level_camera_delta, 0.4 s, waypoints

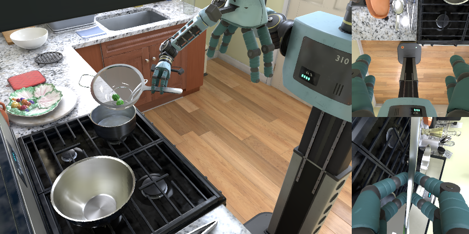R -78 645 1033, -21 41 -89, 0 -91 -42, 1, tips 19 -8 129, 19 9 131, -19 5 130, -19 -10 131. L 129 271 549, 0 100 0, -56 0 83, 112, tips 19 66 131, 19 -66 131, -19 -66 131, -19 66 131. Camera 874, 0 61 80, 100 0 0

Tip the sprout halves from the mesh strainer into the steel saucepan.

R464502533519505504499t500524486i500460467m500466473r500542465 L500500500500500500500
